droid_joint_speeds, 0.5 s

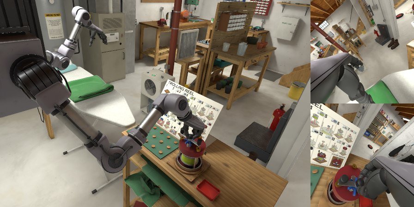R joints 20 30 102 14 -88 27, 549 -471 207, 0 0 -100, 90 -43 1, 15, tips 12 32 124, 22 63 125, 5 60 125, -12 42 57, -27 39 52. L joints 53 27 97 28 -112 3, 592 424 415, 0 0 -100, -100 0 0, 96, tips 15 12 123, 26 -105 124, 5 -106 125, -16 -106 122, -40 -102 103. Torso joints 804. Base. Camera -107 -871 805, 61 61 -51, 73 -68 7

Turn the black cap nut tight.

[0.00, 0.00, 0.00, 0.00, 0.00, 0.00, 0.75, -0.004, -0.021, 0.003, 0.000, 0.017, 0.002, 0.000, 0.014, 0.003, 0.000, -0.001, 0.002, 0.000, 0.000, 0.002, 0.00, 0.00, 0.00, 0.00, 0.00, 0.00, 0.00, 0.000, 0.000, 0.000, 0.000, 0.000, 0.000, 0.000, 0.000, 0.000, 0.000, 0.000, 0.000, 0.000, 0.000, 0.000, 0.000, 0.000, 0.000, 0.000]
